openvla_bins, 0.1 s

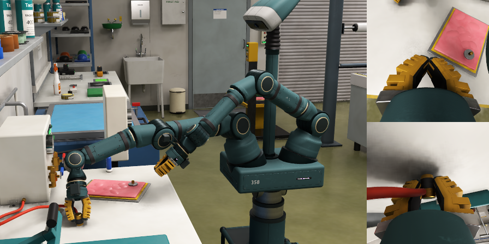R -353 323 1635, 15 94 -31, 99 -12 11, 19. L -91 182 1807, -74 68 0, -20 -22 95, 0. Camera 717, 0 -97 -23

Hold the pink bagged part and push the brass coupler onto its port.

128 128 128 128 128 128 12 128 128 128 128 128 128 0
